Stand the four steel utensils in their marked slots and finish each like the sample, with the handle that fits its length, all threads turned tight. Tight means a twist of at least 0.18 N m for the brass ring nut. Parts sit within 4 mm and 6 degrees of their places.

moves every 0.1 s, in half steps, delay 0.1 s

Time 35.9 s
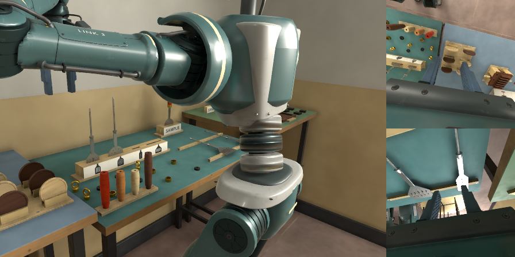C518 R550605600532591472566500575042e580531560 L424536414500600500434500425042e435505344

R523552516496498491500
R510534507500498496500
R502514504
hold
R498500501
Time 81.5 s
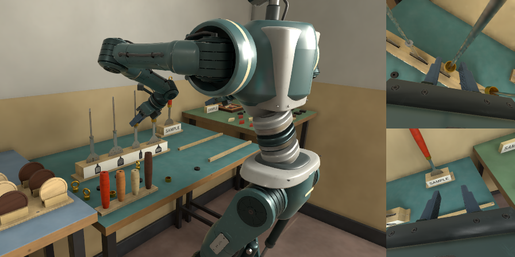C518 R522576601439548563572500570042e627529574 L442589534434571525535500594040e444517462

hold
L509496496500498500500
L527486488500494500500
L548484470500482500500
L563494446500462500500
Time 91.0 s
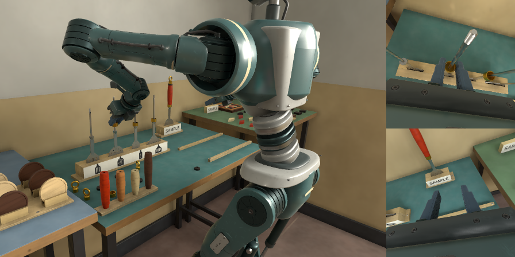C518 R522576601439548563572500570042e627529574 L426586516447571546565500576022e434507429

L502518499
L502506499
hold
hold
L500502500499500498520
hold
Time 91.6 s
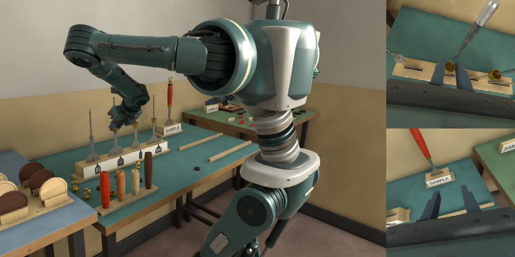C518 R522576601439548563572500570042e627529574 L426589516447571546565500576022e434510431

hold
hold
L502498499
L511492491500498500500
L521484478500494500500
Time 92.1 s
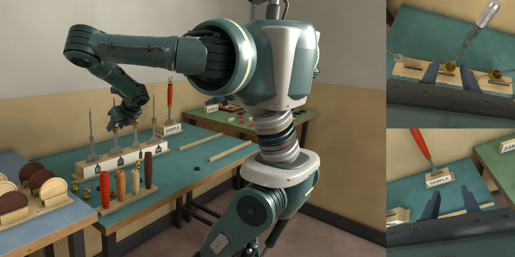C518 R522576601439548563572500570042e627529574 L426589516447572546565500576042e434510431

L522482466500474500500
L522486455500452500500
L521492443500436500500e505506541
L519496430500426500500
L516502423500422500500
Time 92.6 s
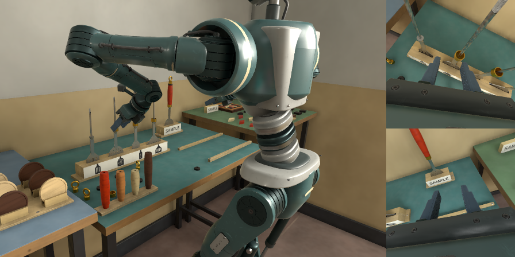C518 R522576601439548563572500570042e627529574 L432585505436572527538500592042e435510433

L513512420498420501500
L508518420498420501500
L506522421500422500500e504534509
L505528423500422500500e503512512
L502532427500422500500e502500510
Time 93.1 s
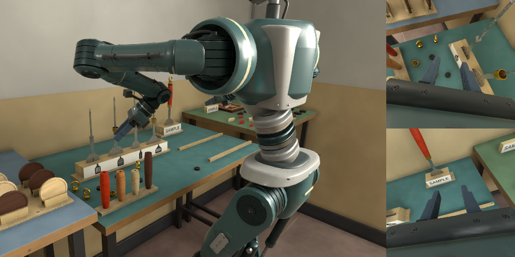C518 R522577601439549563572500570042e627529574 L436588484434571476466500594042e436518439

L500534432500422500500e501512497
L502540436500422500500e499514494
L504546441500422500500e499516487
L503548448500422500500e499526478
L505552452502422499500e500536476
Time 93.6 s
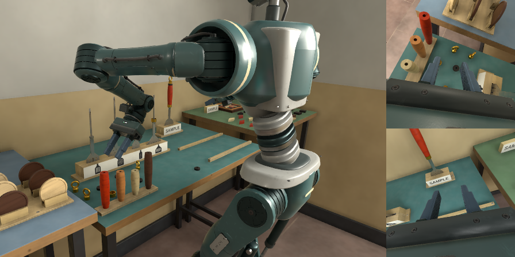C518 R522576601439548563572500570042e627529574 L437599466467571438412500547042e436521439

L506556460502422499500e501538473
L508556473500426500500
L507556482500434500500
L505546491500456500500
L504532498500476500500
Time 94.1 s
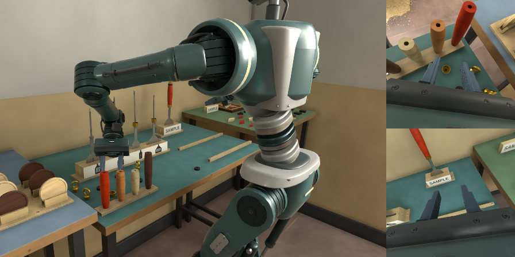C518 R522576601439548563572500570042e627529574 L439613456516571431402500478042e437532433

L503516501
L500504500503498501500
hold
hold
L502516499
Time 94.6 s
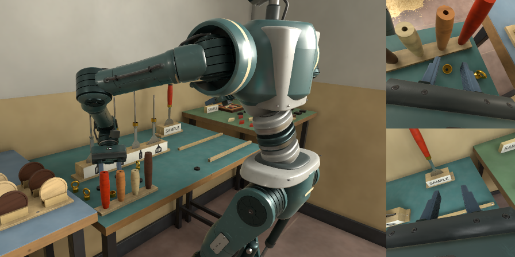C518 R522576601439548563572500570042e627529574 L439618456523571434406500467042e437535433

L504534498497500499500
L504540498
L502534499
L500520500
hold
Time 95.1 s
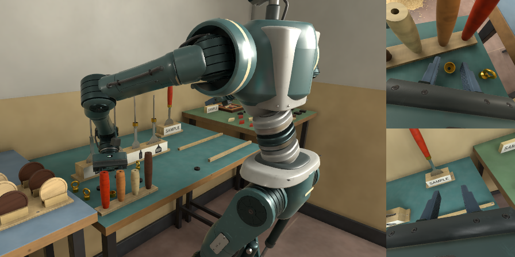C518 R522576601439548563572500570042e627529574 L440625456524570433406500467042e439540436

hold
hold
L500498500500500500460
L500500500500500500460
L500500500500500500460
hold
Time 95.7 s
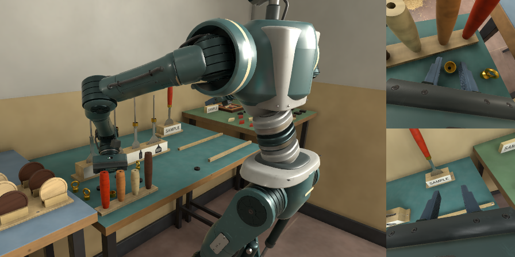C518 R522576601439548563572500570042e627529574 L440626456524570433406500467031e440540436

hold
hold
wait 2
L498486501500506500500
L496468502501514502500
L489448505502534504500e486456498
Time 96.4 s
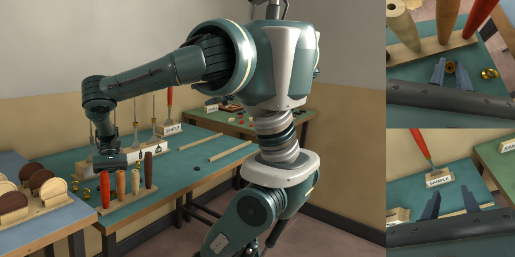C518 R522576601439548563572500570042e627529574 L439625456522570433405500469022e439539435

L483432510502556504500
L476420519500572504500
L472416526501578506500
L470416535502578505500
L469418542504578505500e492432497
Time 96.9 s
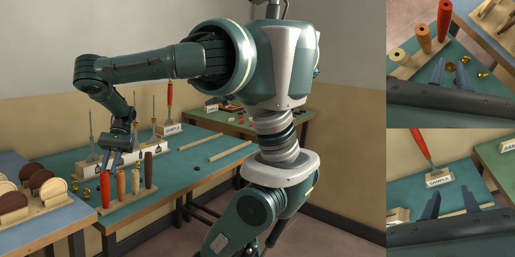C518 R522576601439548563572500570042e627529574 L434606460482572433402496522022e436525435

L468422547504580505500
L468422551505580502500
L467424554505578502500
L467426558505578502500
L466428561507580501500e504444439
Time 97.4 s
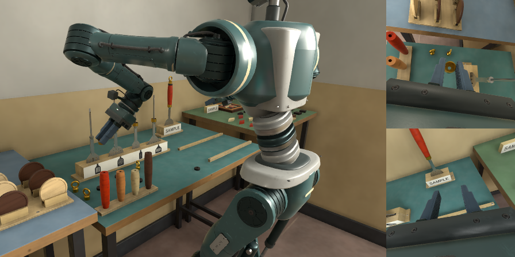C518 R522576601439548563572500570042e627529574 L425585473441574468444490582022e434508429

L469430562508580499500
L473430562507580497500e510480408
L474432560505578498500e512498409
L477442547504564500500
L484458533504544500500
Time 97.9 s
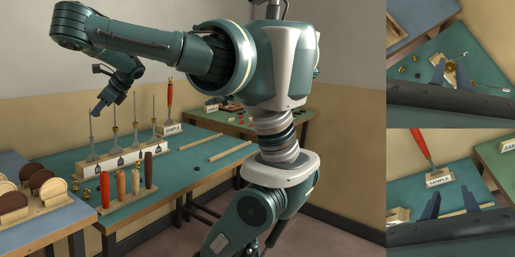C518 R522576601439548563572500570042e627529574 L417565489437575521514484598022e437499409

L493480518502524499500
L498494505
hold
hold
hold
hold
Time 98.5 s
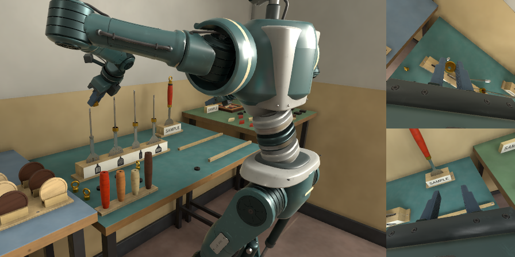C518 R522576601439548563572500570042e627529574 L415560494444575535534482592022e438498403

L500502500
hold
L500502500
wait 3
L498500501
L493502503
L491502504
L491502504
